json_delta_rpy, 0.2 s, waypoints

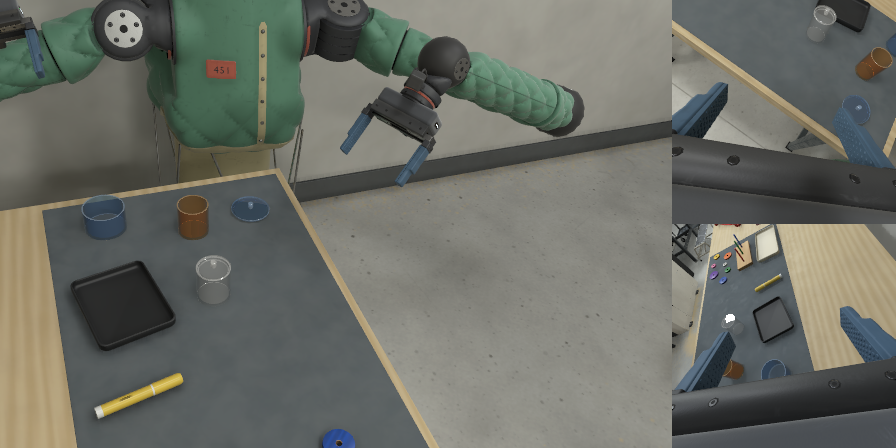R 516 -426 285, 86 17 -48, 9 -98 -17, 110. L 642 146 176, 42 -64 -65, -83 -55 0, 110. Camera 1494 -226 818, -71 27 -65, 26 96 11

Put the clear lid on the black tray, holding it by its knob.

{"right": {"position": {"x": -0.3, "y": -0.6, "z": -0.1}, "rotation": {"roll": 0.0, "pitch": -0.1, "yaw": 0.0}}, "left": {"position": {"x": 12.4, "y": -51.6, "z": -5.5}, "rotation": {"roll": -0.3, "pitch": -0.3, "yaw": 5.0}, "grip": 0.95}}
